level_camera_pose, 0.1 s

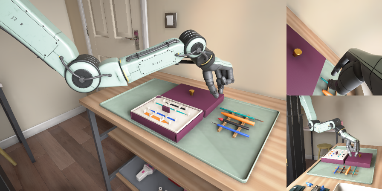R 280 320 635, 24 97 -9, 76 -13 64, 5, tips 20 39 148, 21 73 150, 8 53 90, -13 49 79. Camera 422, -3 45 89, 100 7 0
R570580409524597491576487564005t500500500i500500500m500500500r500500500

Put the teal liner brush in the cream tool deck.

R577583410523596486576491564005m500500499
